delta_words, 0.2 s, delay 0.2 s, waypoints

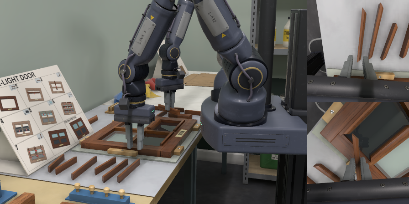R 64 380 1557, 0 100 -2, -83 -1 -55, 11. L -56 383 1102, 0 100 0, -94 0 35, 22. Base. Camera 460, 0 22 97, 100 1 0

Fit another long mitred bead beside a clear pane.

R left 44 down 3 near 37 tipnear 1 cw 31 close 11 L left 23 down 24 near 43 tipaway 0 B499500500
